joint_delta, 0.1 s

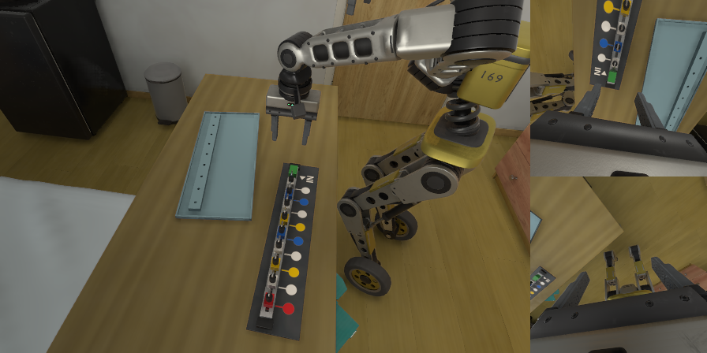R joints 123 18 -87 98 -57 98 -97, 341 -16 300, 0 0 -100, 0 -100 0, 110. L joints 24 129 -40 119 -62 66 -64, 261 474 154, 0 0 -100, 91 41 1, 60. Torso joints 367. Base. Camera -30 984 641, 39 -56 -73, -81 -59 1

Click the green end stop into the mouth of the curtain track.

done
